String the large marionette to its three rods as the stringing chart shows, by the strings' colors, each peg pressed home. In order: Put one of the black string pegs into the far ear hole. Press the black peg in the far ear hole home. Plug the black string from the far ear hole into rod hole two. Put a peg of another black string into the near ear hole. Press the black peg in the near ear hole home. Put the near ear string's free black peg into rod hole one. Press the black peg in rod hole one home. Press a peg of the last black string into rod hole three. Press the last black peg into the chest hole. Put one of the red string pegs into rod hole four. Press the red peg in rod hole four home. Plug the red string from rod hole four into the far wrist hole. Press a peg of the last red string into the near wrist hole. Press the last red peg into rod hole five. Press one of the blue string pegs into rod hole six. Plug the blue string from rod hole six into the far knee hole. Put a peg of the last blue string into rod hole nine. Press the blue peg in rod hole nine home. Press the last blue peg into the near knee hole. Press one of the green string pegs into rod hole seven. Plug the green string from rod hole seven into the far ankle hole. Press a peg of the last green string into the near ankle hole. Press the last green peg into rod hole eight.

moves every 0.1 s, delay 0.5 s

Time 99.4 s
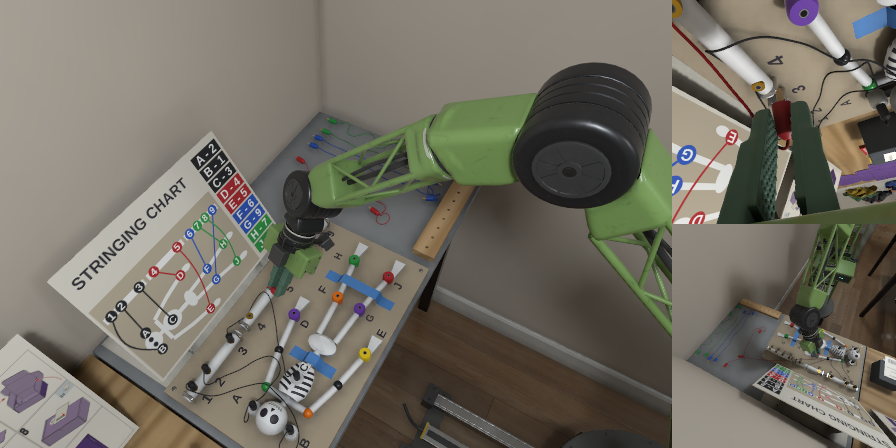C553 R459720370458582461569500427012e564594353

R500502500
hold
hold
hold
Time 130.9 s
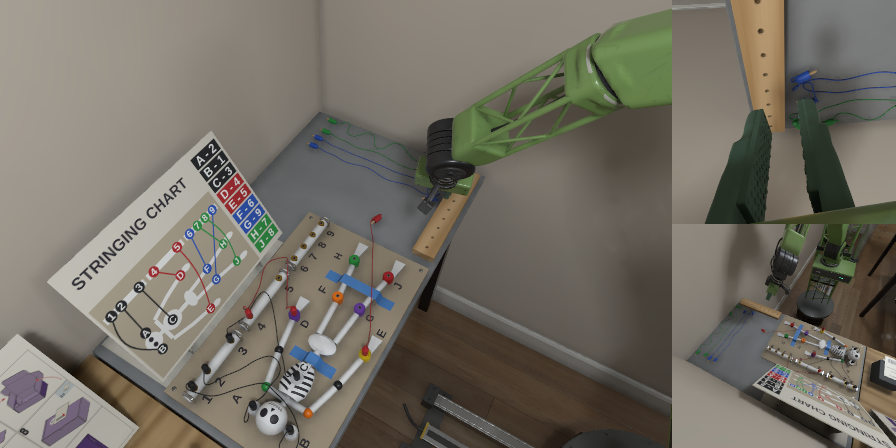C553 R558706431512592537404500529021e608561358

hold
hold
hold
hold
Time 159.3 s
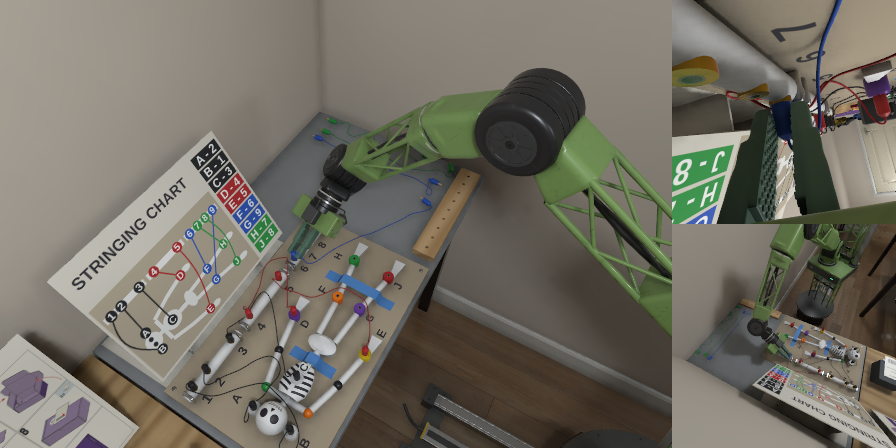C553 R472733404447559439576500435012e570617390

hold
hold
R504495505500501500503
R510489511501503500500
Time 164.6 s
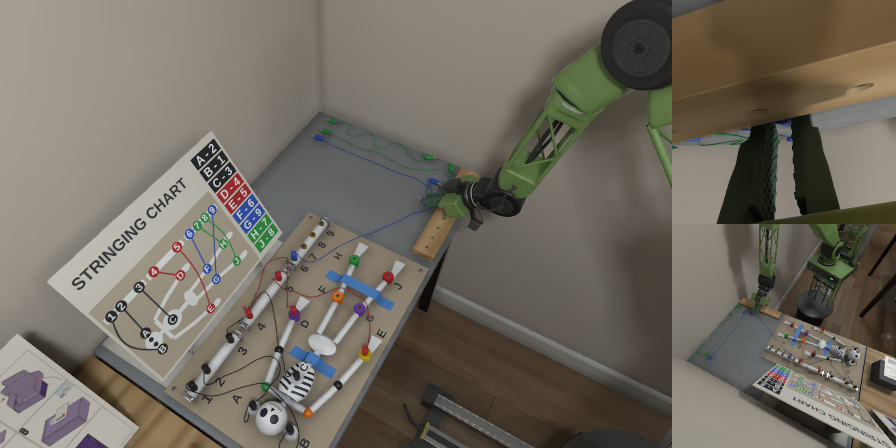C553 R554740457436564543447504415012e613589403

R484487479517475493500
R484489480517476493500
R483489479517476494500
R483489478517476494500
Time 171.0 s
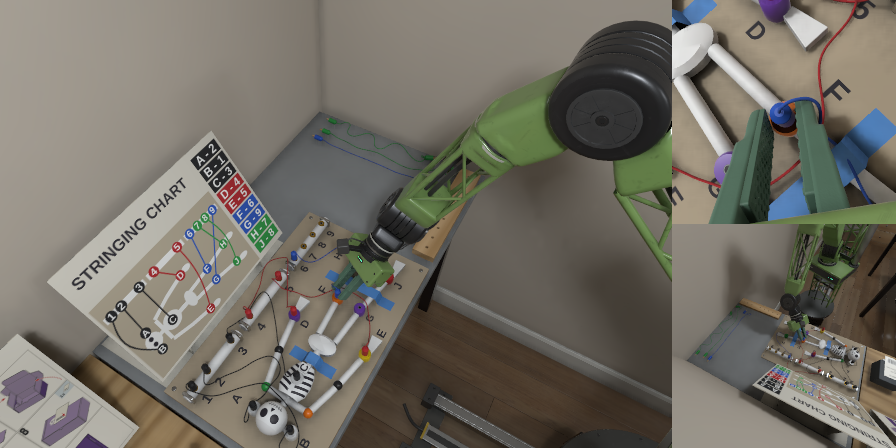C553 R497735380444576468451500587021e581586368

R508487506
R510478517500502500500
R509475528500503500500
R499481542500504501500
R489492554500506500500
R485499559499508500500
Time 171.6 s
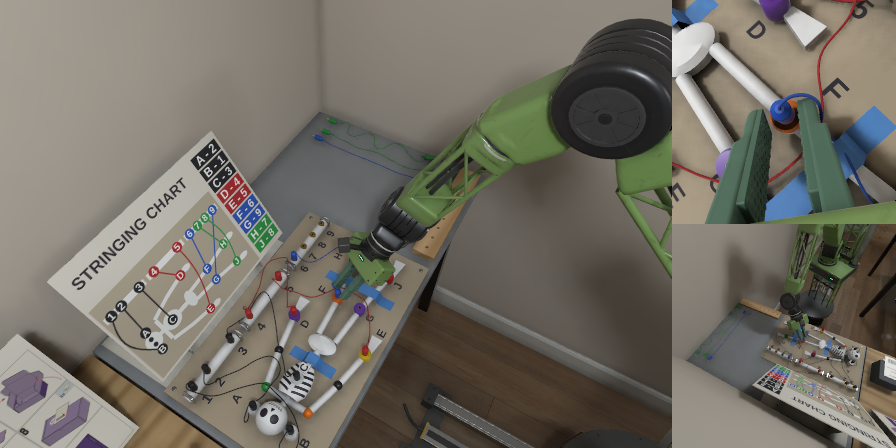C553 R499732382444576468451500587021e583584368

R486495560500508501500
R488494560500509501500
R489494560500510501500
R490493561500511501500
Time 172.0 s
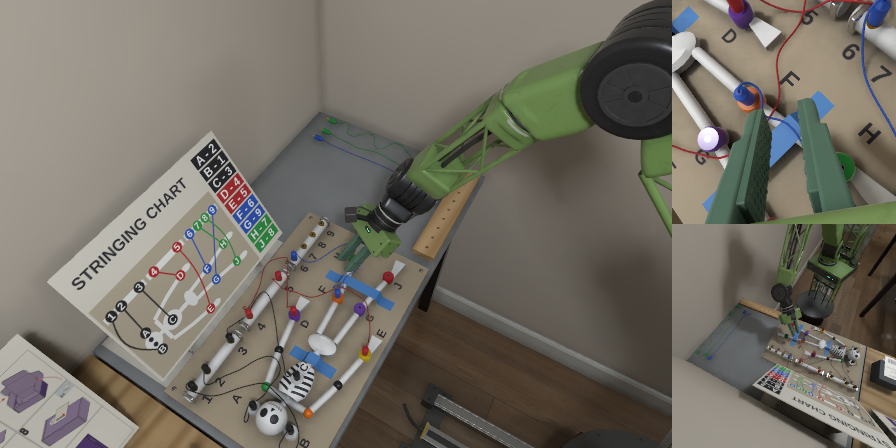C553 R499724399442576472457500590021e589583374

R490494561500512501500
R490496562501513501500
R491497562501513501500
R492499562500514501500
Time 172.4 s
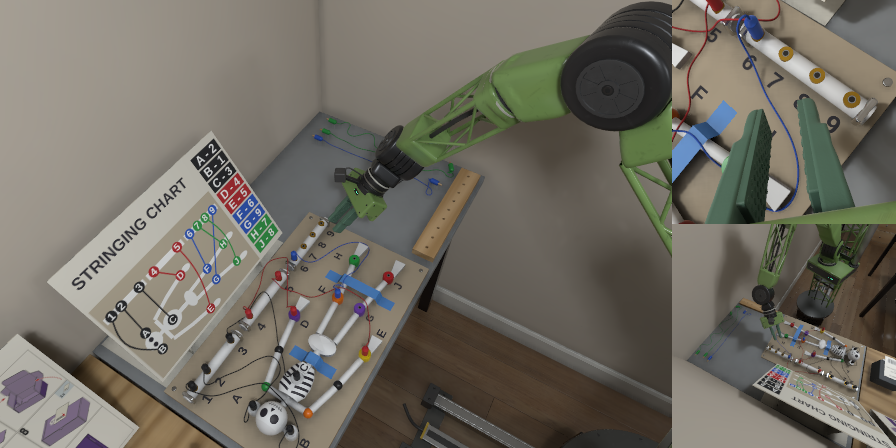C553 R494722425438576479469500595021e591590385

R492501562500515502500
R492504562501516502500
R492506562501517501500
R492509561501518501500
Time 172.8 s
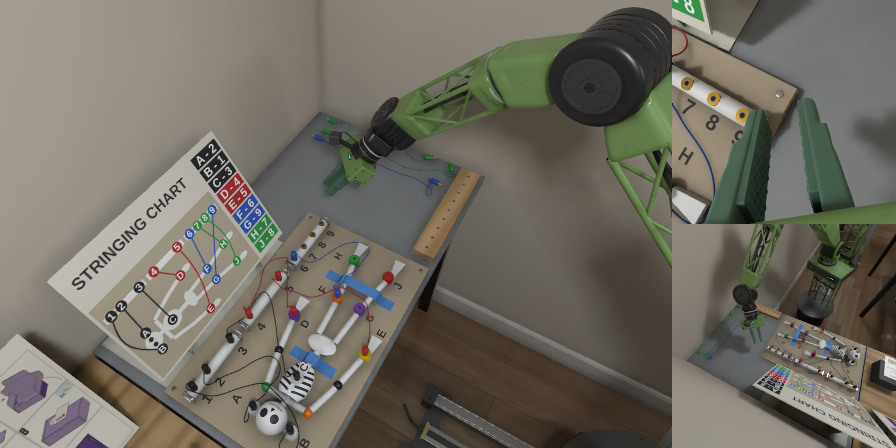C553 R489720452435575491487500599021e592597395

R493512561501519502500
R493516560501520502500
R493519557501520502500
R494521550501518501500
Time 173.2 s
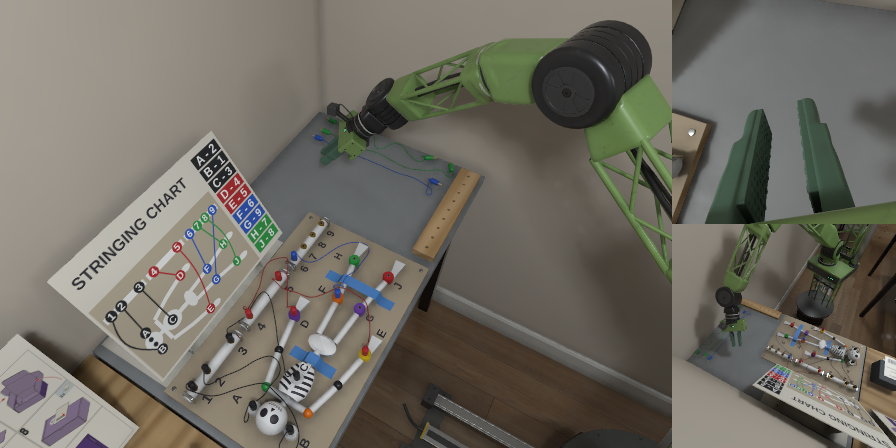C553 R486721480433574506510500599021e591608404

R496522541501516501500
R497520527502512501500
R498516514501507501500
R499508505501504501500
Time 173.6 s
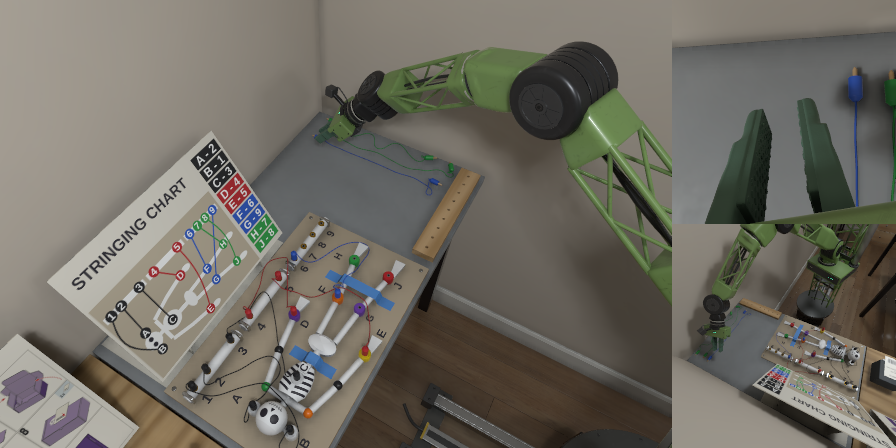C553 R483728505436573525538501593021e588623413

hold
hold
hold
R499506500500499500500
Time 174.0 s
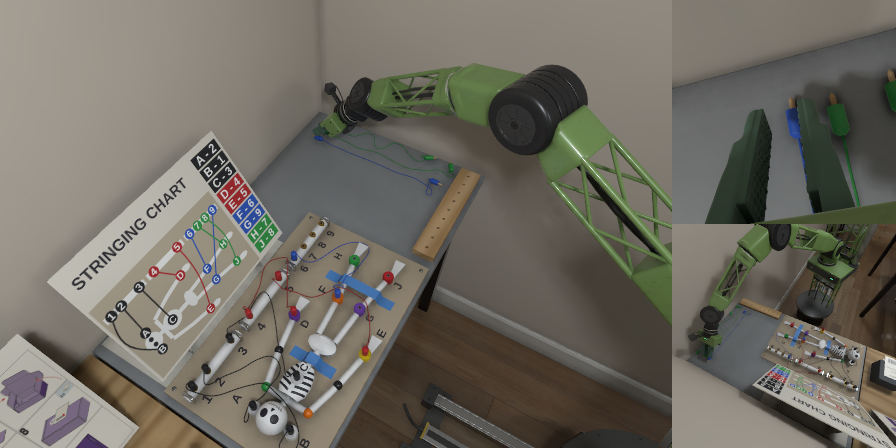C553 R482736518441572537553500585021e585635418

R499512500501498501500
R499515500
R500513500
R500509500
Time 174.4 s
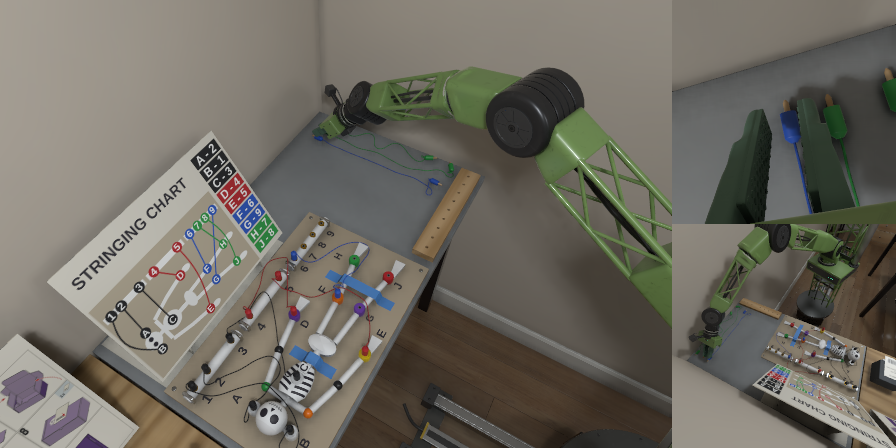C553 R482737519441571538554500584021e585635417

R500506500
hold
R500502500
R500501500
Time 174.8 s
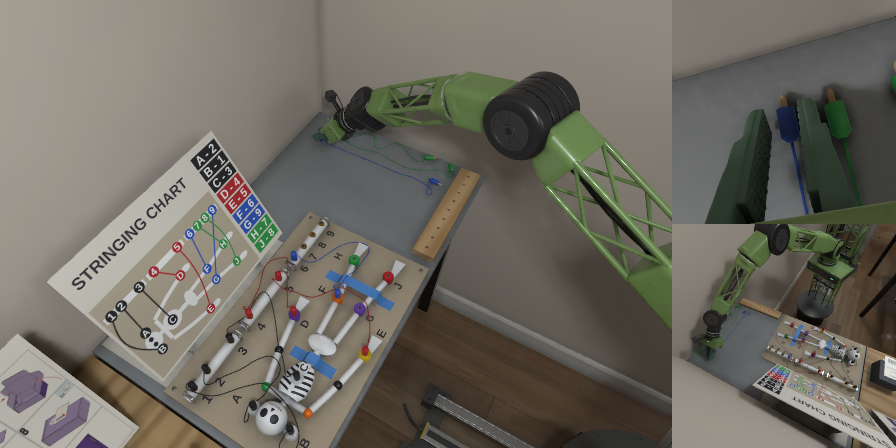C553 R482742519440570538553500585021e584639419

hold
R500500500500500500479
hold
hold
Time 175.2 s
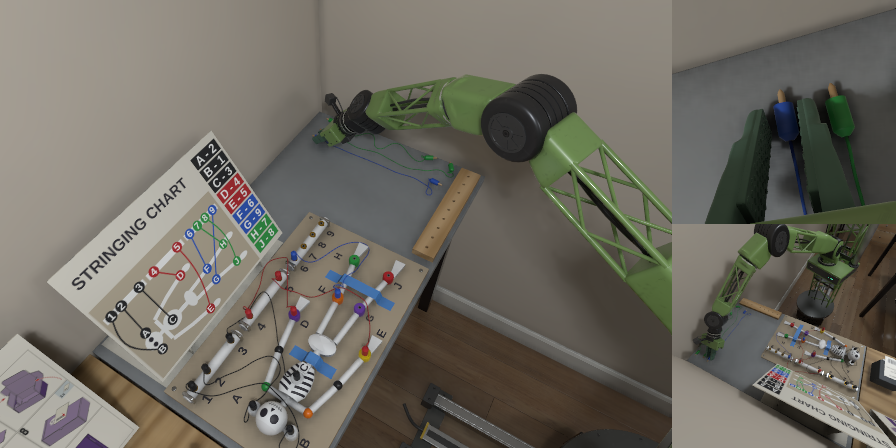C553 R482744519440570538553500585021e584640419

hold
hold
hold
hold
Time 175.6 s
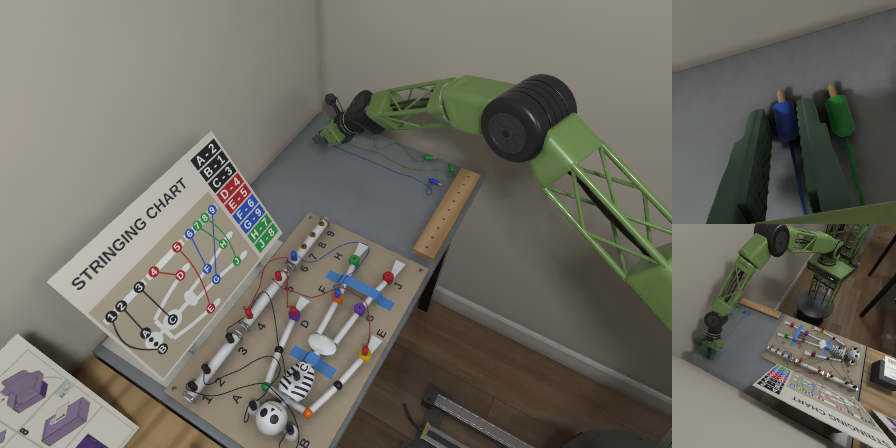C553 R482744519440570538553500585013e584640419

hold
R500495499499500499500
R501490498499501498500
R502484494498502497500
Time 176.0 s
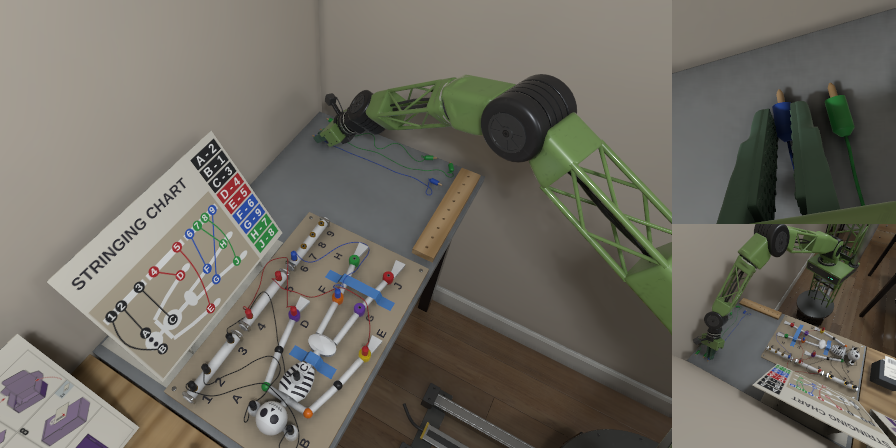C553 R482744519440570538553500585012e584640419

R504482489496503495500
R506481485495505493500
R506484482494506491500
R507485479493506490500
R509485473491507489500
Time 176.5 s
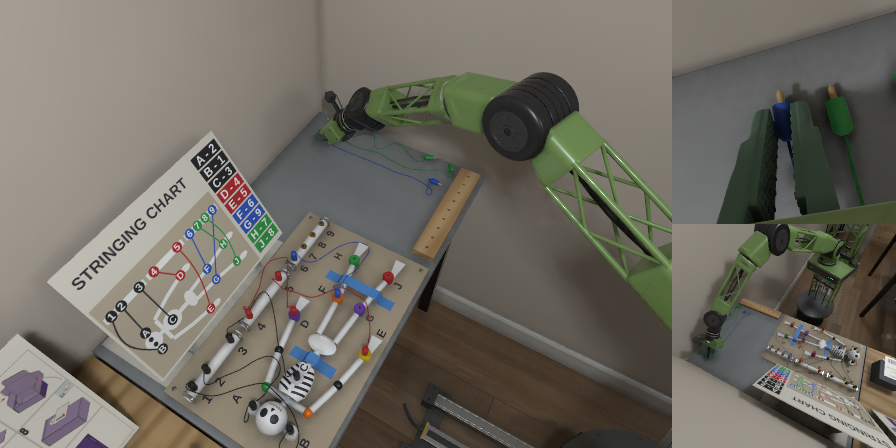C553 R482740518442573537554500584012e584637417

R509483467489509487500
R509483459486511484500
R509484452483513482500
R507483446481514482500
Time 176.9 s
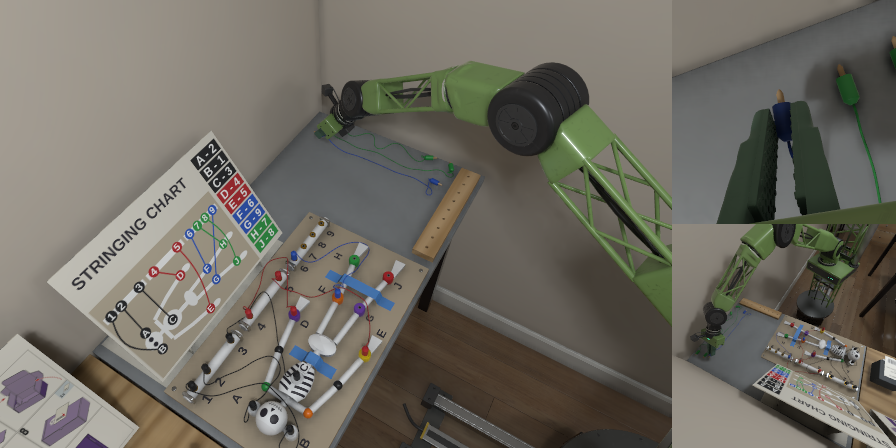C553 R485732510454582535561500580012e583628411

R504485443480514483500
R501489442478514484500
R499492441477514485500
R497496441476514486500
